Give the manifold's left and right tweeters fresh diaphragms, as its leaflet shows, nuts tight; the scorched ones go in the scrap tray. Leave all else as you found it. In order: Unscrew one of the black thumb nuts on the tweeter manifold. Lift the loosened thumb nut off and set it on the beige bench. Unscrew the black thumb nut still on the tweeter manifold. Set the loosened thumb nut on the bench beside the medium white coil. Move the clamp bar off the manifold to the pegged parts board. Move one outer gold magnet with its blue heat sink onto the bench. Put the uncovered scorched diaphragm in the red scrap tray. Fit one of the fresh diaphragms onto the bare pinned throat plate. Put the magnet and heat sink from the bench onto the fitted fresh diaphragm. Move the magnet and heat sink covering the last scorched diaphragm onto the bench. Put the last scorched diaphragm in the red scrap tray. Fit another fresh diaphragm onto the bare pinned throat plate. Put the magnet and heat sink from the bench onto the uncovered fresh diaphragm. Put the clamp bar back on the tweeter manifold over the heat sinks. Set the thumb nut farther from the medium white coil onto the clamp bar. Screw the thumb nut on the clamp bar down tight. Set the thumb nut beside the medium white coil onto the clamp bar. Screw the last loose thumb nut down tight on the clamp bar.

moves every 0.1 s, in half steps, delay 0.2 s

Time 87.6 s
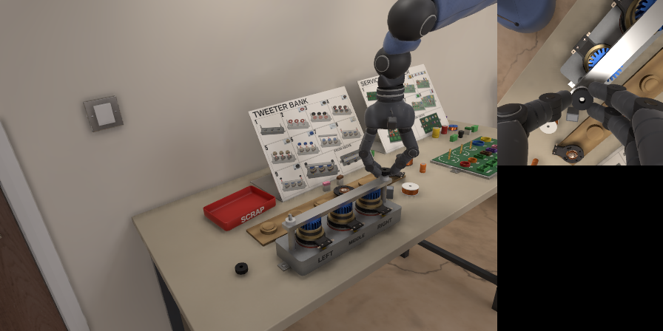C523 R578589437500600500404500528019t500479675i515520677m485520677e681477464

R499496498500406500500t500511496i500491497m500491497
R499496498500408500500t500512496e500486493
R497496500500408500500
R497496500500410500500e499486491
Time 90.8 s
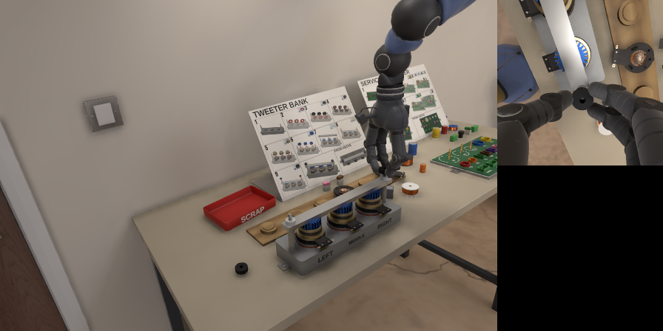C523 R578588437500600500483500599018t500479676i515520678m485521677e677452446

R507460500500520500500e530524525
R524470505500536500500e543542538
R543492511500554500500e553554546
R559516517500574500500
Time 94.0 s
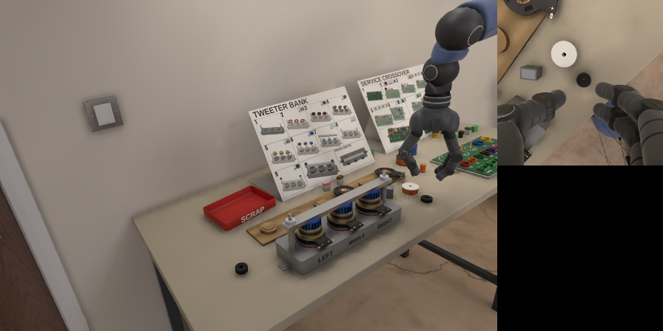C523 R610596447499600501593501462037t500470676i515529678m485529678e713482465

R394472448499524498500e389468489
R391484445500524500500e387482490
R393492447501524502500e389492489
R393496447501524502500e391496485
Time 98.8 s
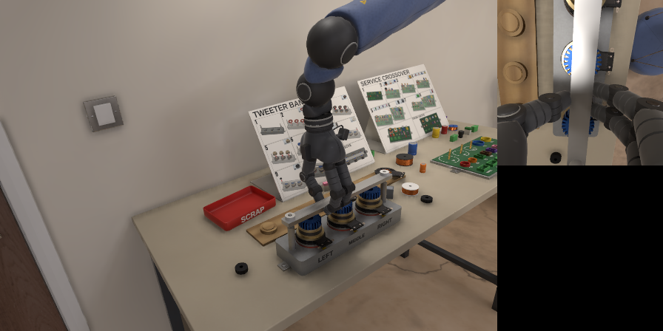C523 R534593412506600499552496414021t500479674i515522678m485522677e629473445

hold
hold
R499496496500500497500i500470486m500470487
hold
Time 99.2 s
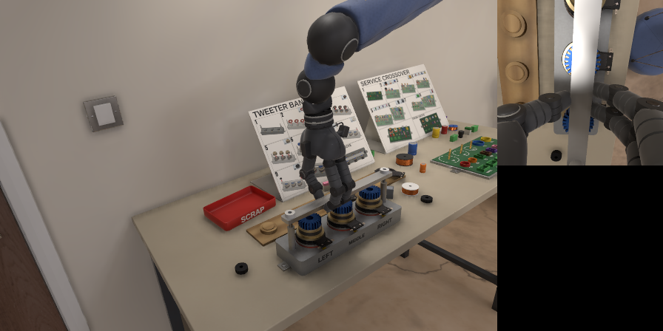C523 R534592412506600499552496414021t500479674i515522678m485522677e629471444

hold
hold
hold
R499488498
R499478498
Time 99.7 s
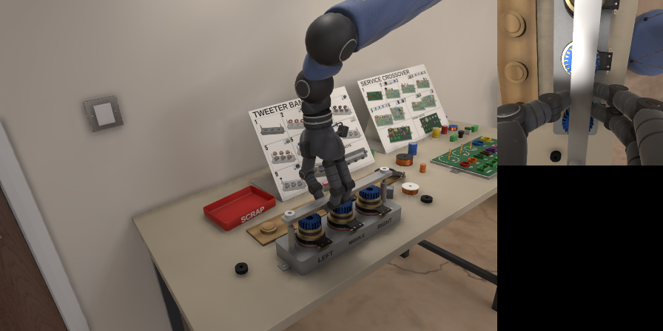C523 R534592412506600499552496414021t500479675i515522678m485522677e629471444

R500470497
R500466497
R500468497
R499472496
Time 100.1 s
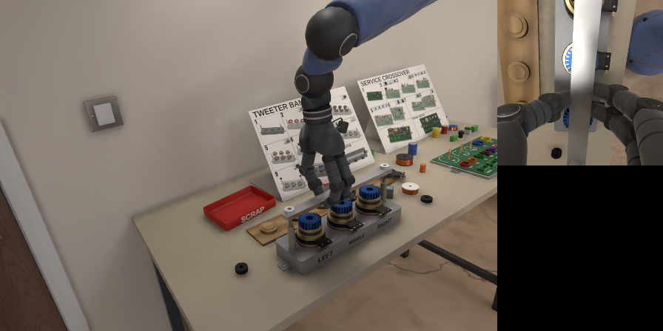C523 R534588412506600499552496414021t500479674i515522678m485522677e630469443

R498478497
R499484498
hold
hold
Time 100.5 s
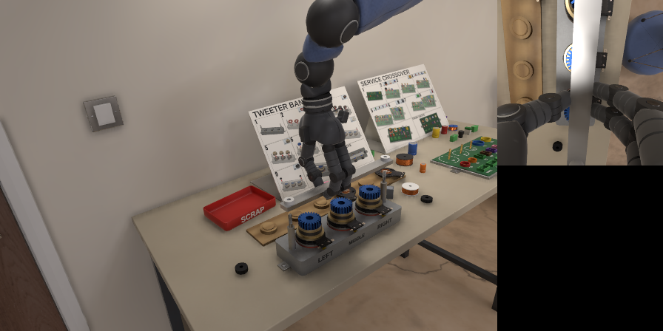C523 R534583412506600499552496415021t500479674i515522678m485522677e631467442

hold
R499496496
hold
R499496496
hold
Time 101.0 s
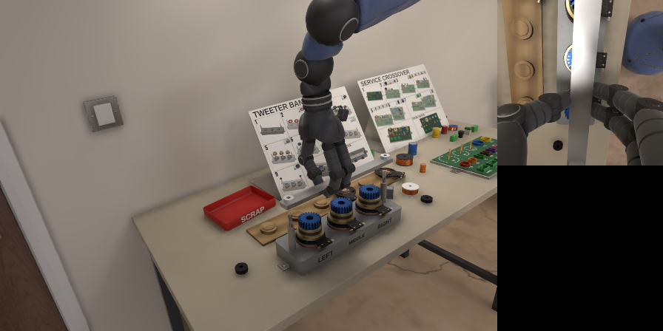C523 R534583412506600499552496415021t500479674i515522678m485522677e631466441

hold
R490490500
R478486504
R457500509
R436520514e445522478
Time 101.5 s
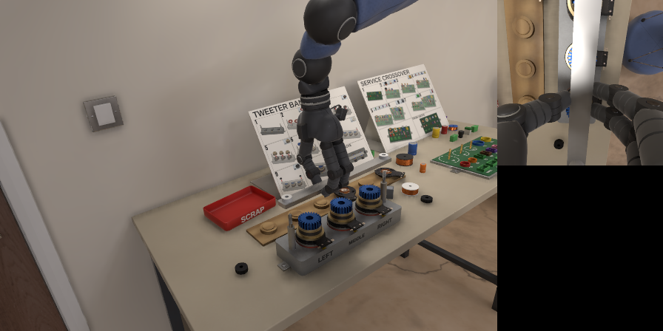C523 R532582412506600499552496415021t500479674i515522678m485522677e630466441

R420538519e428532473
R412546522e423542472
R410546523e419548470
R412548522e418552465
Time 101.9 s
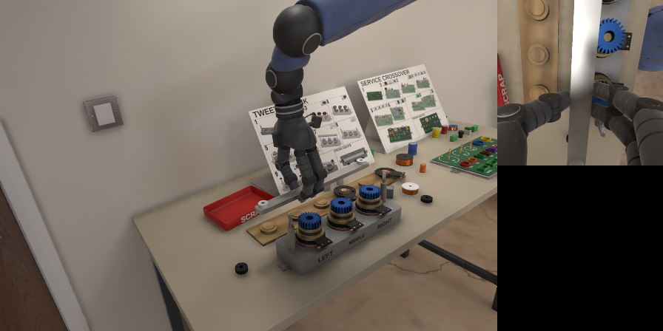C523 R518588416507600498552495414021t500479674i515522678m485522677e619470436

R414550520e421556463
R418558520e423560462
R436562514e437560471
R457562509t500532484i500469486e454558484
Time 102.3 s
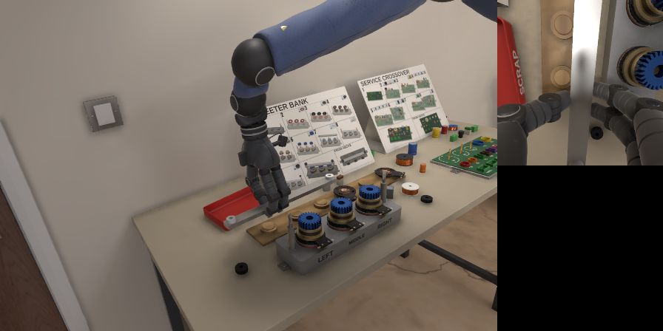C523 R498599422507600498552494415021t500479674i515522678m485522677e602481429

R479552505e476546498
R494536499e491530504
R502520499502502503500e497520510
R503512498e503516510
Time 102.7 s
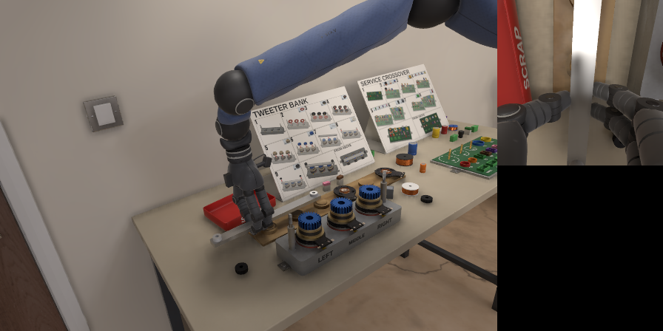C523 R490613424507600499552495415021t500478675i515522678m485522677e591493425

R500506497500500503500e504512509
R500502497498500504500e504510509
R500498497e503508508
R500498497498500501500e501508504
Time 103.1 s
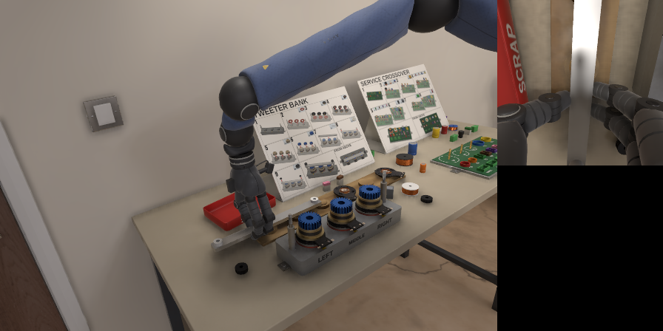C523 R490615424504600498551496414021t500478675i515522678m485522677e593494428

hold
hold
hold
hold
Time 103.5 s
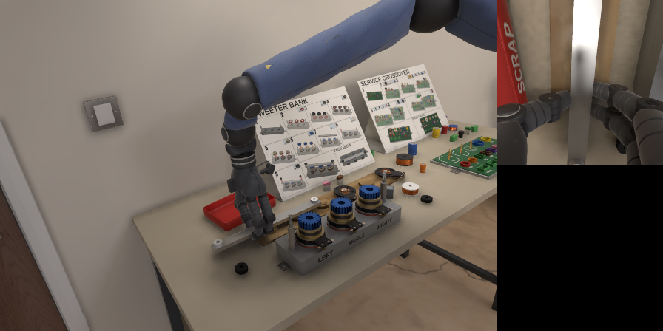C523 R490616424503600497551496414021t500478675i515522678m485522677e594495429

hold
hold
R502496499
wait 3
R500500497t500517494i500484494m500485495
R500502497t500501500i500499500m500499500
Rt500499500i500501500m500501500
Rt500498500i500503500m500502500
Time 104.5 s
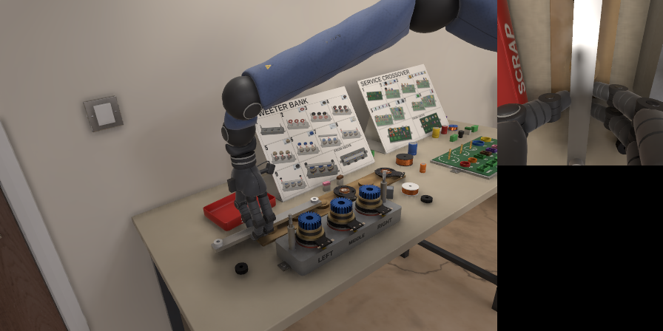C523 R490616424503600497551496414022t500478675i515522678m485522677e594495429

Rt500497500i500503500m500503500
R500494497t500491500i500509500m500508500
R500468497501500502500t500481501i500517500m500517500
R505436496i500516500m500517500
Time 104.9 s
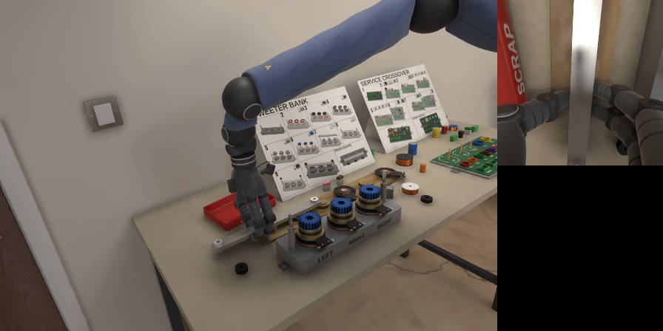C523 R490616424503600497551496414027t500475675i515525678m485525678e594495429

R516404488t500488501i500511500m500512500
R531386478501500502500
R556392465e555424505
R578410454501498502500
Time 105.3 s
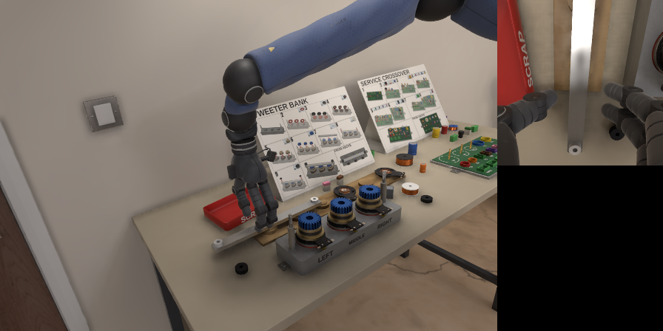C523 R493601423502600498551497414063t500456676i515542678m485542678e601483429

R592436443
R600464440
R587506447500500497500
R564542459502500499500e527514530
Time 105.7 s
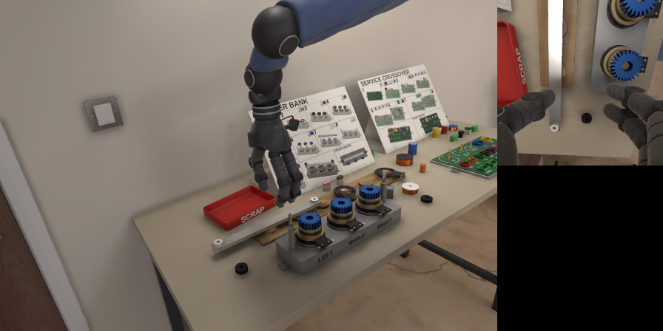C523 R507584414500600499552500415065t500455677i515543678m485543678e614471433

R536570471e504534526
R517582486e488548524
R505570494e484544519
R502544496e489530513
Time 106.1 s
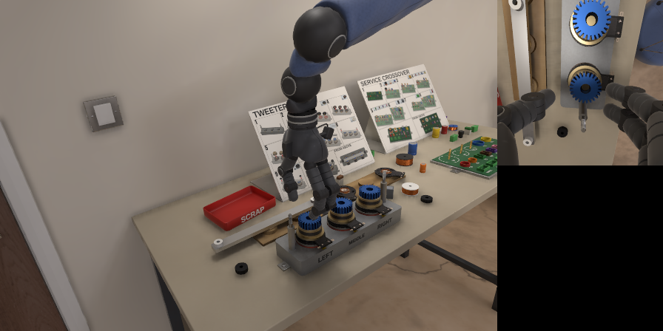C523 R522592406499600501552501415065t500455677i515543678m485543678e622473440

R502518496
hold
hold
hold
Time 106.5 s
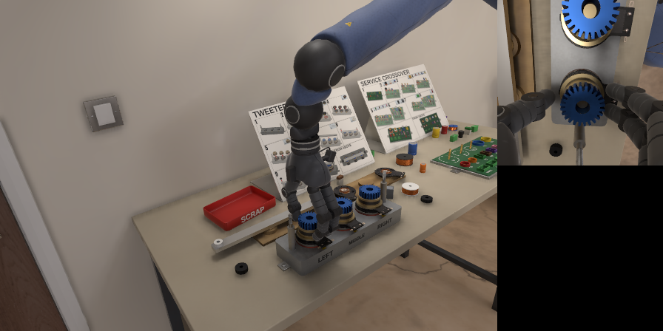C523 R523603406500600500552500414065t500455677i515543678m485543678e619479442

Rt500504500i500496500m500496500
Rt500512500i500488500m500488500
Rt500512500i500488500
Rt500511500i500489500m500489500
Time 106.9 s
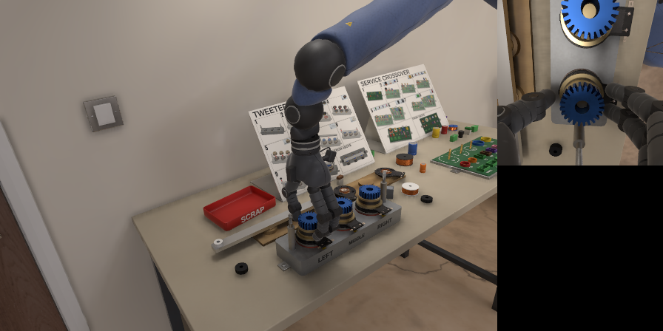C523 R523603405500600500552500415057t500459677i515539678m485540678e619479442

Rt500510497i500493498m500493498
Rt500525491i500482494m500482494
R500496497t500538483i500471490m500471490
R500486497i500471490m500471490
R500472497t500539483i500468489m500468489
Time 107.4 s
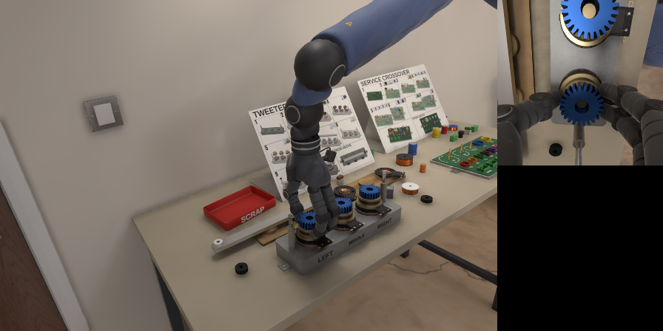C523 R523603405500600500552500415044t500467676i515533678m485533678e619479442

R500454497
R500444497
R499460496
R499484496
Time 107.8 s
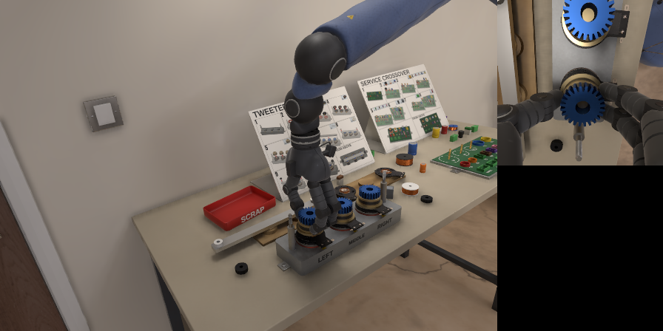C523 R523598405500600500552500415043t500468676i515533678m485533678e621477442

R499496498500500500500
hold
R500490497
R498464494
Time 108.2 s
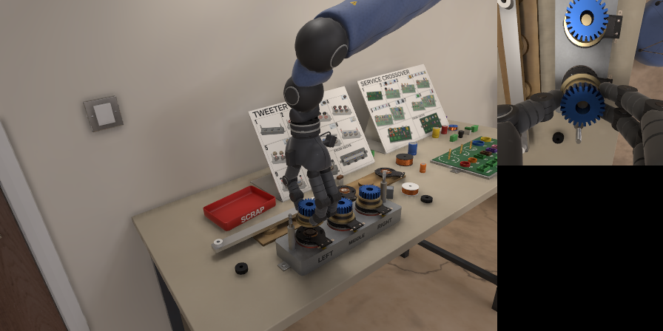C523 R523594405500600500552500415043t500468676i515533678m485533678e622474441

R493438490e504470482
R480424475e494462467
R464430457e474468457
R443462438e445490448
